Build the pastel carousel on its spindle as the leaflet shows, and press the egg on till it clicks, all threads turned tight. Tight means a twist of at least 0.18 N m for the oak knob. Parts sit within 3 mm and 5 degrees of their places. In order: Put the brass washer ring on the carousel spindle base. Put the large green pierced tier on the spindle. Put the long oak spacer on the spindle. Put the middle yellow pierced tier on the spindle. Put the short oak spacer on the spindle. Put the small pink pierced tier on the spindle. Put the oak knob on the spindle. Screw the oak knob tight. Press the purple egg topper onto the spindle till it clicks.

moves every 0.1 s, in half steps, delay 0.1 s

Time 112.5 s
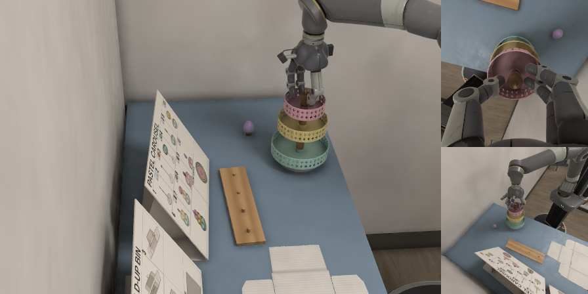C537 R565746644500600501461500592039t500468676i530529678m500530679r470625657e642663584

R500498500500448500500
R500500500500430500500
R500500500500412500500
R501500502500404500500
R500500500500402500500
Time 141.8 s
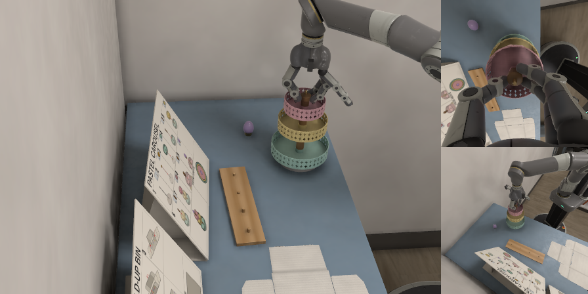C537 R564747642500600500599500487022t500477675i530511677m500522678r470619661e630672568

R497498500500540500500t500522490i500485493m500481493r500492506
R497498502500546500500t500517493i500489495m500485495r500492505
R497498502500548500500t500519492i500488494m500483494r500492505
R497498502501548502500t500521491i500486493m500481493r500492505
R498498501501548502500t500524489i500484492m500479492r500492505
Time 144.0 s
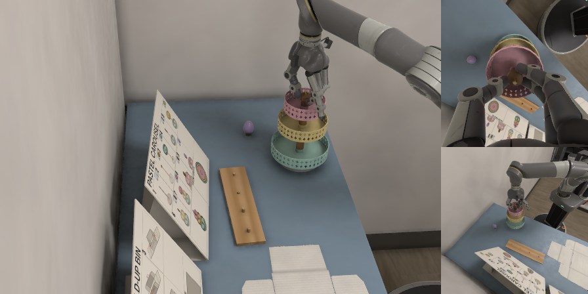C537 R563746643500600500567500425025t500475676i530511677m500524678r470595676e622680564

R499500498500502500500t500496500i500507500m500505500r500504498
Rt500489500i500520500m500510500r500516491
R500500500i500523500m500506500r500522487
Rt500495500i500516500r500519488
Ri500505500r500515489
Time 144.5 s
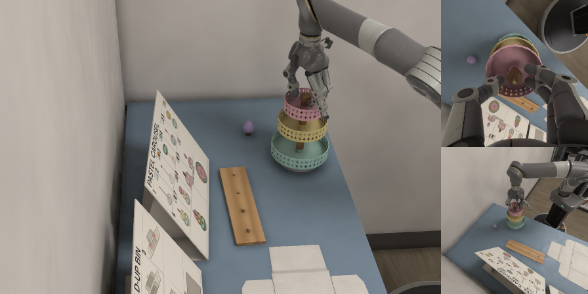C537 R563746642500600500566500425043t500465676i530533677m500532678r470615665e622680564

R500498500r500509493
R500488500i500498501r500506495
R500476500r500503497
R501464502
R503462500i500499500r500503497
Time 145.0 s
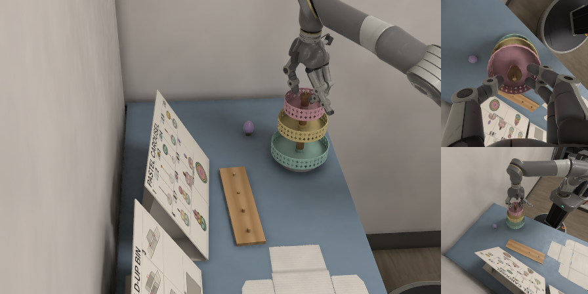C537 R563741643500600500566500425042t500466676i530532678m500532678r470621660e623678565

R500468500r500503497
R500478500
hold
R500498500
Rr500503497
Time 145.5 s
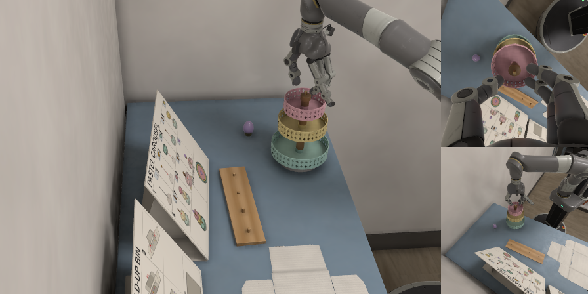C537 R563736642500600500566500425042t500466676i530532678m500532678r470620662e625677566

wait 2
Rr500503497
R500502500
Rr500503497
Rr500503497
Rr500503497
hold
Rr500504497
Rt500496502i500508502m500505502r500503497
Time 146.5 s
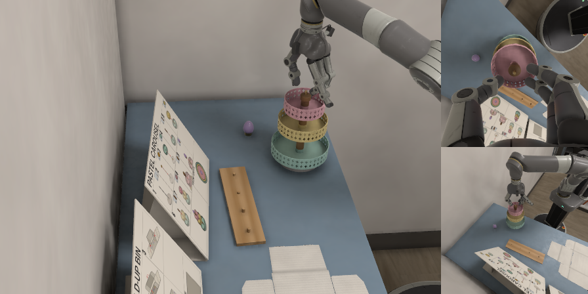C537 R563736642500600500566500425042t500466676i530532678m500532678r470616665e624677566

Rt500479506i500529505m500521505r500505496
Rt500462505i500566495m500540504r500506495
Rt500450499i500577482m500544499r500506495
Rt500457495i500562475m500540495
Rt500473494m500524495r500502498
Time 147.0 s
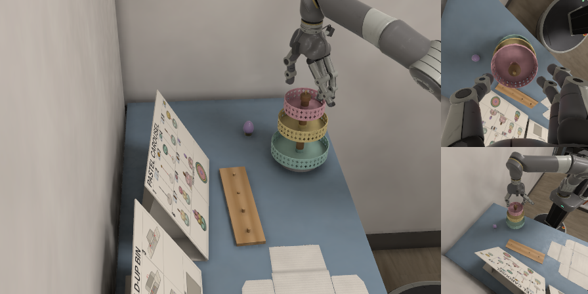C537 R563736642500600500566500425123t500427681i530602673m500573682r470623658e624677566

Ri500514489
Ri500506495
Rt500499499m500499500
R500488503500496500500t500508499m500490500
R499470506502490499500t500511500m500488500
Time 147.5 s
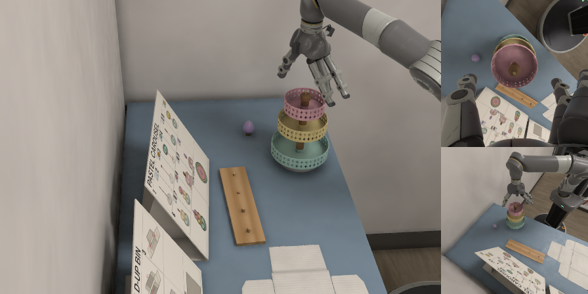C537 R563736642500600500566500425152t500409676i530624657m500589678r470622659e625677566

R497448510505480496500t500510499m500490499
R495432514505474494500t500509499m500490499
R495424519505468494500t500507499m500489499
R493424523505466494500t500507500m500488500
R492428526508464494500t500507500m500488500
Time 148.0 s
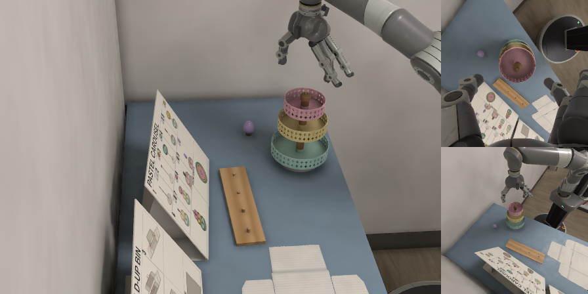C537 R562719646504600505582500443122t500424676i530624657m500570678r470622659e626675577

R491434527508464494500t500507500m500487500
R489442528509464496500t500508500m500487500
R489450531508464497500t500508499m500488500
R485458534508464497500t500508499m500488500
R483468541510464497500t500509500m500488500
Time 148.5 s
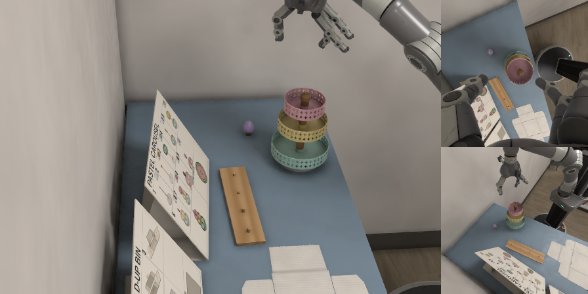C537 R559702654506599515597498474094t500434676i530624657m500552678r470622659e625677591

R482484542509464498500t500509500m500488500
R482500542509464498500t500510500m500488500
R482514539510466500500t500510500m500495500
R481526532511466502500t500510500m500495500
R485532527511464502500t500512500m500497500
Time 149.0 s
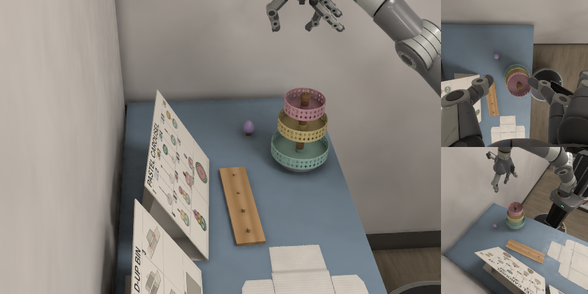C537 R554702666501597525600497508067t500447676i530624657m500537678r470622659e624678595

R487534523510464503500t500512500
R489538518511464504500t500512500m500498500
R489538516511464504500t500503500m500494499r500502498
R490538513511464504500t500501500m500499500r500503497
R490540513511464504500t500502500m500498500
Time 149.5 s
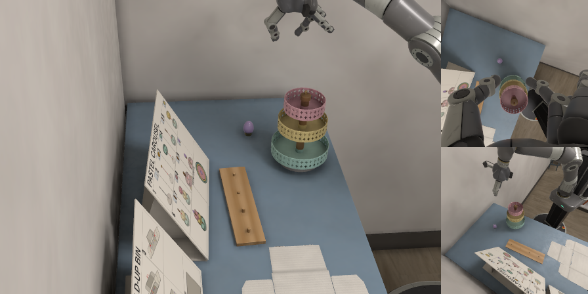C537 R550711672489594532591496542049t500460676i530624657m500532678r470622660e631671587

R491540512510466507500t500512498i500496504m500487497r500501499
R492540509509464508500t500505500i500501500m500502500r500503497
R494540509508464507500m500504501r500505496
R494542512508466507500
R493544510509466508500r500504496
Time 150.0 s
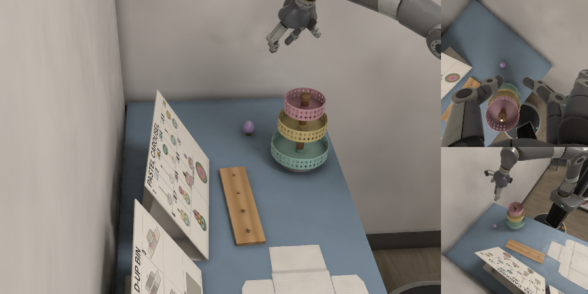C537 R548722675473591533571496570043t500465676i530624658m500531678r470623659e639666586

R493544508507464510500r500501499
R496544508504464509500
R494544509504464509500
R492546509506464511500
R493548508506464511500
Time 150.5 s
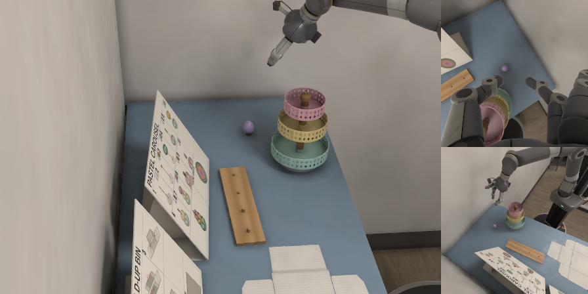C537 R545734678456586526543495590045t500465676i530624658m500533678r470625657e645663591

R494550509503464510500
R493552508503466510500
R492554509501466512500
R490556507500464510500
R490560507500464510500
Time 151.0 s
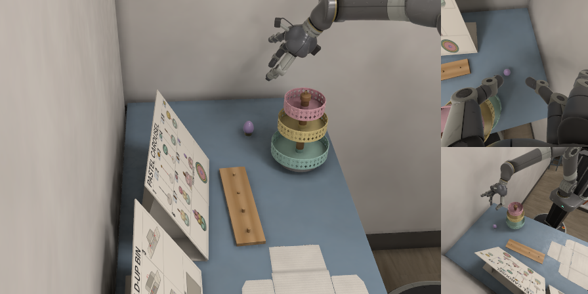C537 R542748680442581511510494599045t500465676i530624658m500533678r470625657e646665604

R489564506498464511500e485530557
R488568507498464511500
R485574507498464511500
R482580503497464512500
R480584503496464511500
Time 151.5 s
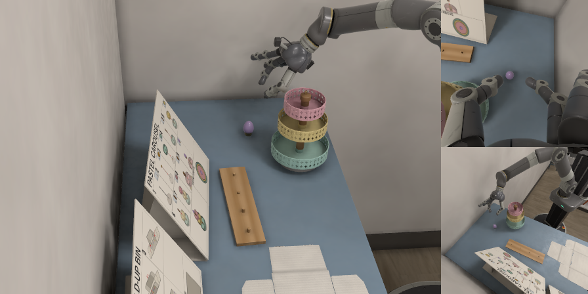C537 R538766681435575489476493597045t500465676i530624658m500533678r470625657e641677621

R477584500496468511500
R476580495496472508500
R482564493496480505500
R484546492498492504500
R491526494
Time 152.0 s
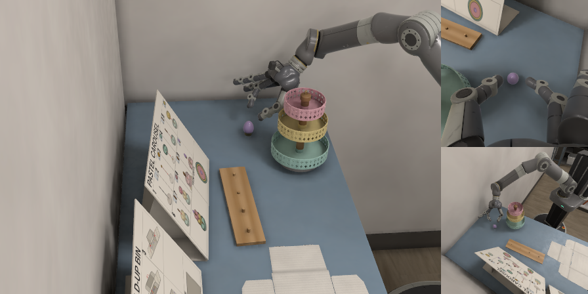C537 R532786680435570470452493587045t500465676i530624658m500533678r470625657e635693635

R498510497500500500500
hold
hold
R496512495
R491526492
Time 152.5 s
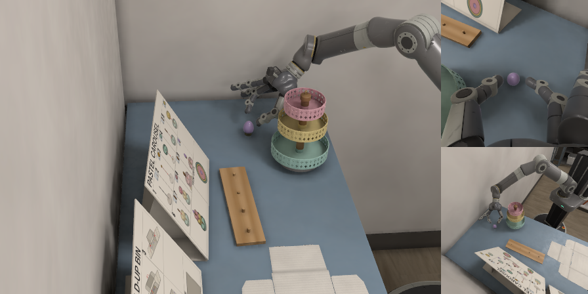C537 R531789680435570470452493587045t500465676i530624658m500533678r470625657e634694636

R486534491
R487536493
R490532493
R492524496
R496514498
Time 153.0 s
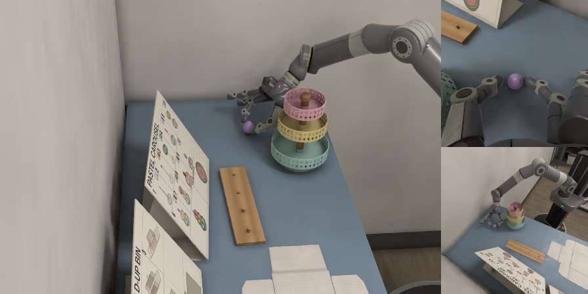C537 R528798678435570470452493587045t500465676i530624658m500533678r470625657e631699637

hold
hold
R500498500t500504500m500495500
Rt500505500
Rt500505500m500495500
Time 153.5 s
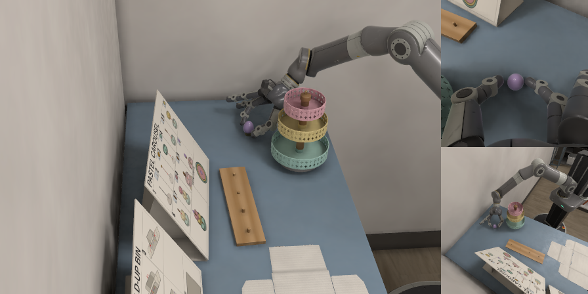C537 R528799677435570470452493587038t500468676i530624658m500529678r470625657e631699637

Rt500505500m500495500
Rt500505500m500495500
Rt500505500m500495500
Rt500501500m500499500
Rt500509497i500499501m500485495r500497503
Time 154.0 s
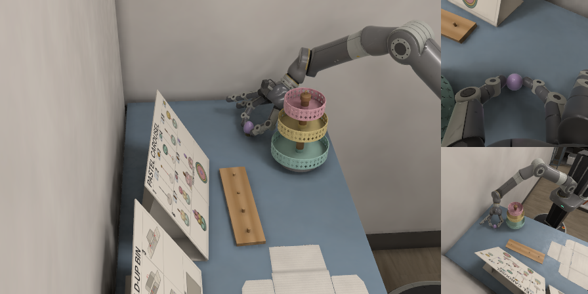C537 R528799677435570470452493587031t500472676i530624658m500526679r470625657e631699637

Rt500518493i500496504m500470487r500493506
Rt500526489i500492507m500460480r500493506
R500498500i500491507m500462481r500492506
R500486500t500526489i500492506m500462481r500492506
R500472500i500492506r500492506
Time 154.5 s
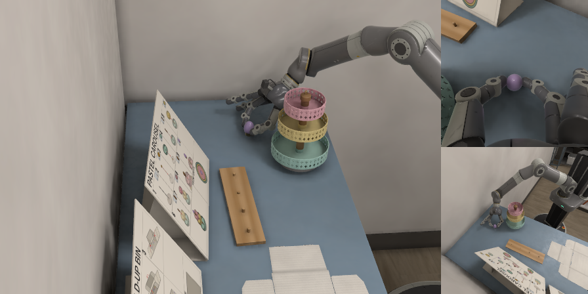C537 R528798677435570470452493587027t500473675i530614666m500524677r470615665e631699637

R500462500i500492505r500492505
R500458500t500525490i500492505r500492505
R500460500i500496503r500492505
R500464500i500495503r500492505
R499480498i500496502r500493504
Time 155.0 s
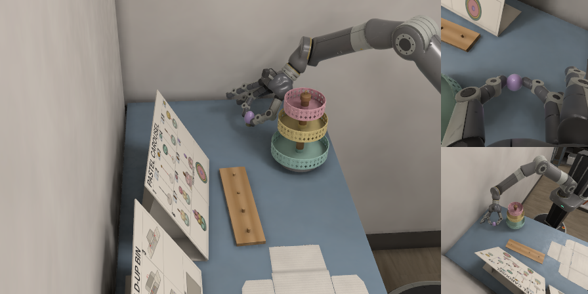C537 R528787678435570470452493587027t500473675i530607671m500524677r470604672e633694634

Ri500501499
R500500500
Rr500498501
R502496499
R502480499
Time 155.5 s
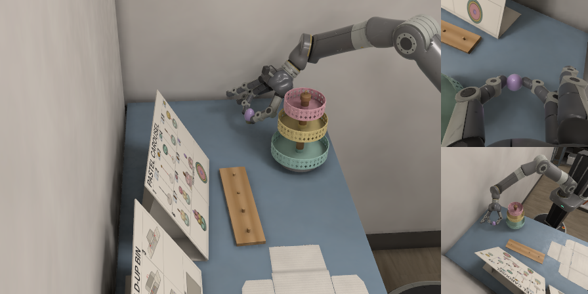C537 R528786677435570470452493587027t500473675i530603673m500524677r470599675e633693634

R502458499500502500500
R506432495500504500500
R511414492500504500500
R520402487500504500500
R529398483500506500500
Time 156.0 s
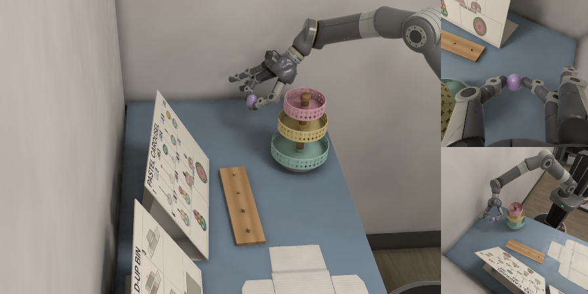C537 R530767676434570472455493589027t500473675i530603673m500524677r470598675e638682627

R539398478500506500500
R547404472500506500500
R553410467500508500500
R559416462499508498500
R566422457499508498500
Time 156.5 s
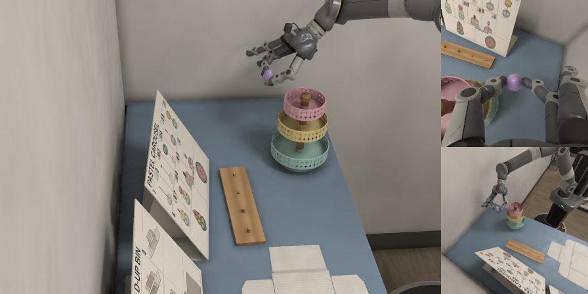C537 R544741668431569478463492592027t500473675i530603673m500524677r470598675e654664612

R572430455500508500500
R579440452500506500500
R585448450499506498500
R587462449499504498500
R584476448500504497500
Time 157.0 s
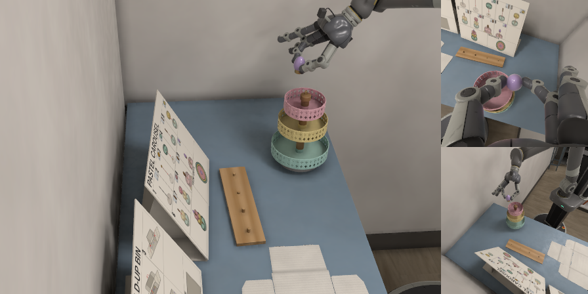C537 R566725654429569484470491595027t500473675i530603673m500524677r470598675e676653592

R571498458
R553518467499500498500
R528532484
R509534496499500498500
R501522502
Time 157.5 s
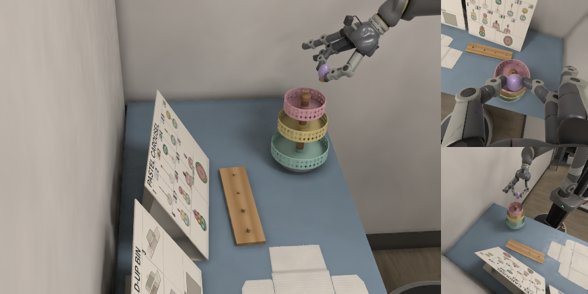C537 R578729647429569485472491596027t500473675i530603673m500524677r470598675e686651584

R500508500
hold
hold
R485500497
R467502493
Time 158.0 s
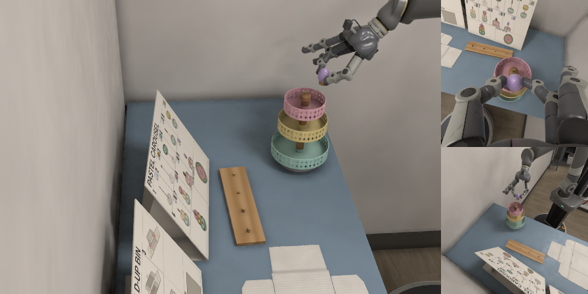C537 R577730647430569485471492595027t500473675i530603673m500524677r470598675e685651585

R458504492
R459506489499500498500
R464508490
R472510493
R485512497
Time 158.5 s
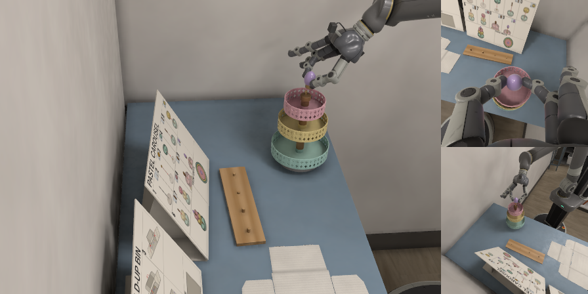C537 R566732644430570484471493595027t500473675i530603673m500524677r470598675e680652588

R496512498
R500514500
R500514500
R500510500
hold
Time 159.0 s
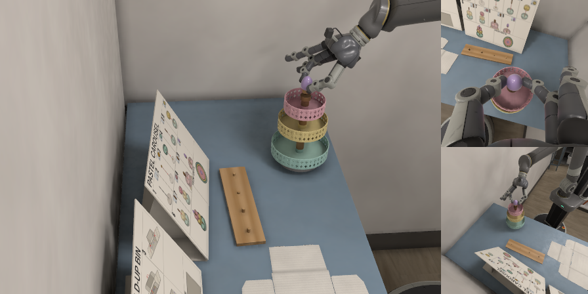C537 R566736644430570484471493596027t500473675i530603673m500524677r470598675e678652589

hold
hold
R500504500
R500510500
R500514500
R500512500
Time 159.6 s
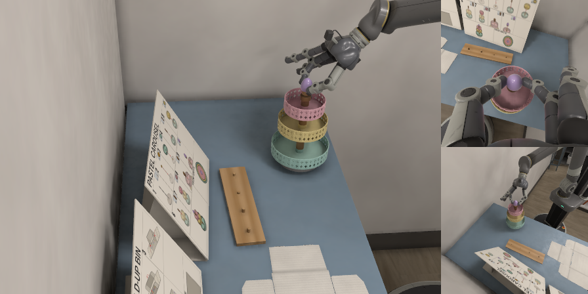C537 R566737644430570484471492595027t500474675i530603673m500524677r470598675e678652589

R500516500
R500520500
R500520500
R500518500
R500512500
R500504500
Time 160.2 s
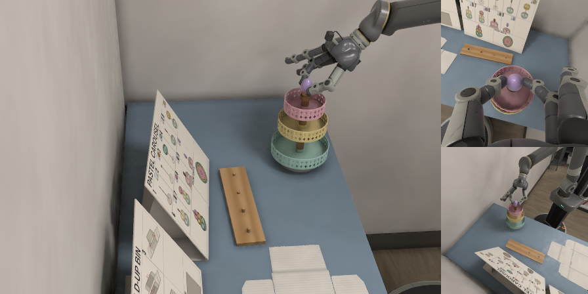C537 R566738644429569484471492596027t500474675i530603673m500524677r470598675e678652589

R500498500
R500494500
R500494500
hold
hold
Rt500513496i500503499m500479493
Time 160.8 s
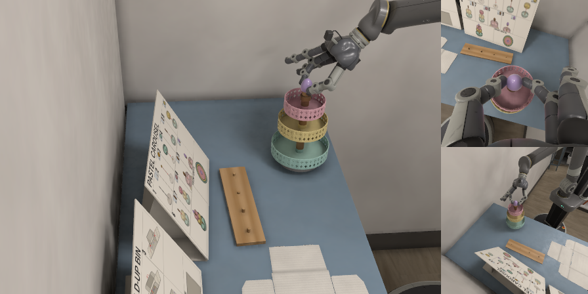C537 R566737644430570484471493596027t500474675i530603673m500524677r470598675e678652589

Rt500501500i500501500m500499500
Rt500499500m500501500
Rt500498500m500502500
Rt500496499m500503499
Rt500493500i500506496m500507500r500508496
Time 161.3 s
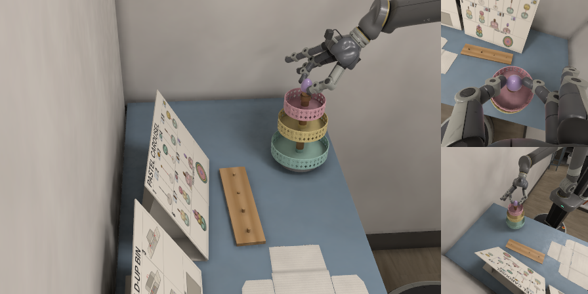C537 R566737644430570484471493596032t500471675i530603674m500526678r470598675e678652589

Rt500493500i500508495m500507500r500516491
Rt500496501i500515489r500516490
Ri500511492r500512492
Rt500499500i500514489r500509493
R506492501t500499500i500513490r500509492
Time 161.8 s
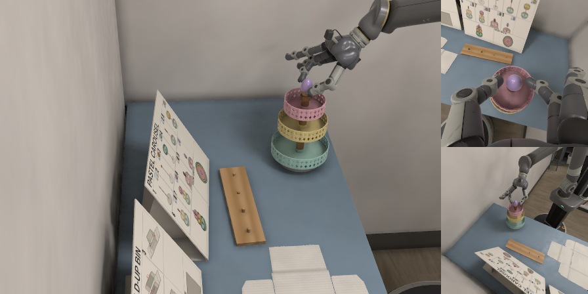C537 R566737644430570484471493596045t500465676i530613667m500533678r470616664e678652589

R517478502r500508493
R528466507i500505496
R534458509i500503497
R540452510t500491500m500509500
R548444511t500483500m500517500
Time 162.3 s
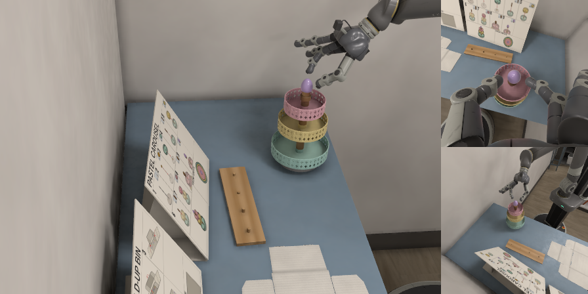C537 R574727646430570485472492596048t500463676i530622660m500534678r470624657e684651585

R547446509i500504496m500516500
R536460508
R519478505
R507490502i500503497
Ri500503497
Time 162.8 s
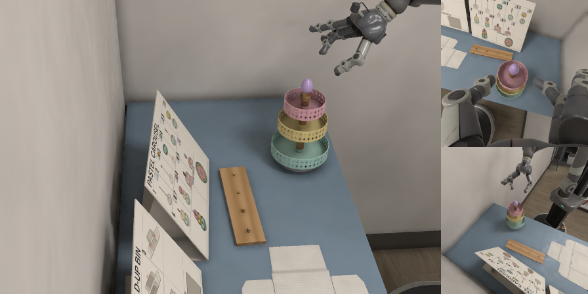C537 R582718648430570485471492596078t500448676i530621660m500550678r470624657e689651581

hold
Ri500503497
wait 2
Ri500503497
hold
Ri500503497
Ri500503497
Ri500503497
Ri500503497
hold
Ri500505496
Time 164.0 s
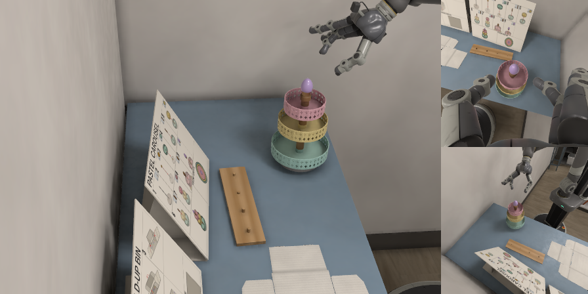C537 R582718648430570484471493596079t500448676i530616665m500550678r470624657e689651581

Ri500506495
hold
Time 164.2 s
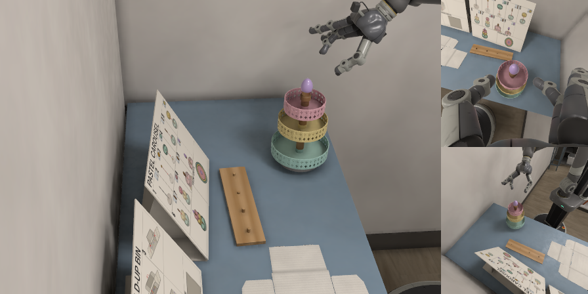C537 R582718648430570484471493596079t500448676i530618663m500550678r470624657e689651581

Ri500505496
Ri500505496
Ri500505496
Ri500503497
done
